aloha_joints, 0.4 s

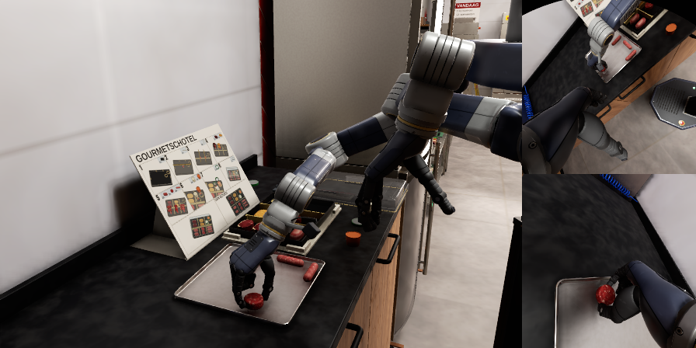R joints 18 62 -88 80 37 -59 45, 549 24 24, 0 0 -100, 91 42 0, 22, tips 15 21 124, 15 72 125, 6 44 72, -10 41 64, -22 39 58. L joints -61 97 58 125 -100 -114 -100, 304 186 272, -30 22 -93, -76 53 37, 96, tips 15 12 123, 21 -106 124, 4 -106 125, -13 -107 122, -28 -104 102. Torso joints 670. Base. Camera 567 792 549, -5 -95 -31, -100 6 -3
[-1.069, 1.701, 1.012, 2.184, -1.742, -1.987, -1.742, 1.00, 0.015, 0.012, 0.123, 0.021, -0.106, 0.124, 0.004, -0.106, 0.125, -0.013, -0.107, 0.122, -0.028, -0.104, 0.102, 0.314, 1.080, -1.536, 1.396, 0.640, -1.022, 0.786, 0.23, 0.015, 0.021, 0.124, 0.015, 0.072, 0.125, 0.006, 0.044, 0.072, -0.010, 0.041, 0.064, -0.022, 0.039, 0.058, 0.670, 0.000, 0.000, 0.000]

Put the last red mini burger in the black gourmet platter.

[-1.069, 1.702, 1.010, 2.183, -1.744, -1.988, -1.742, 1.00, 0.015, 0.012, 0.123, 0.021, -0.106, 0.124, 0.004, -0.106, 0.125, -0.013, -0.107, 0.122, -0.028, -0.104, 0.102, 0.313, 1.158, -1.473, 1.460, 0.715, -1.123, 0.770, 0.07, 0.015, 0.025, 0.123, 0.016, 0.068, 0.125, 0.006, 0.044, 0.069, -0.010, 0.041, 0.062, -0.021, 0.039, 0.057, 0.669, 0.000, 0.000, 0.000]
